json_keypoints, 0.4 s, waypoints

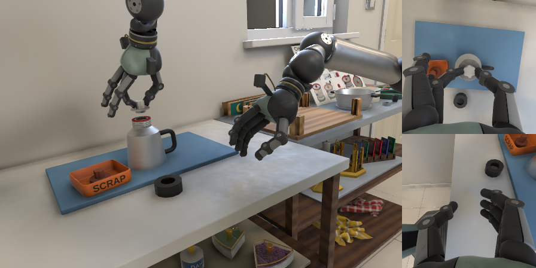R 411 85 81, 6 76 -65, 100 -6 2, 44, tips 0 -32 145, 23 30 147, 0 30 147, -23 30 147. L 667 202 177, 43 -2 -90, -6 -100 -1, 15, tips 0 18 143, 23 -78 145, 0 -14 145, -23 -78 145. Base. Camera 26 503 293, 76 -57 -29, -62 -78 -8
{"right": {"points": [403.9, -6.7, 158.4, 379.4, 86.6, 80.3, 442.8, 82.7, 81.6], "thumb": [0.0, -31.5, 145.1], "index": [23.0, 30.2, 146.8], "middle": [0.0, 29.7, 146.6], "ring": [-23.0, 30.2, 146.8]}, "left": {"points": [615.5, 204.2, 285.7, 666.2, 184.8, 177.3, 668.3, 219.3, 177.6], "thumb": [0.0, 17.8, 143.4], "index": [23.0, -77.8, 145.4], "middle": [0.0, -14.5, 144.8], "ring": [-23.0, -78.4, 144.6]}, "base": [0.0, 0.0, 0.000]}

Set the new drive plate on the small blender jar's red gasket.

{"right": {"points": [403.7, -6.8, 158.5, 379.2, 86.5, 80.4, 442.6, 82.6, 81.8], "thumb": [0.0, -30.8, 145.0], "index": [23.0, 30.3, 146.8], "middle": [0.0, 29.5, 146.6], "ring": [-23.0, 30.3, 146.8]}, "left": {"points": [616.5, 205.0, 271.6, 667.7, 192.9, 163.3, 668.9, 212.8, 163.4], "thumb": [0.0, -10.9, 127.7], "index": [23.0, -77.7, 145.4], "middle": [0.0, 26.2, 117.3], "ring": [-23.0, -78.0, 144.8]}, "base": [0.0, 0.1, 0.000]}
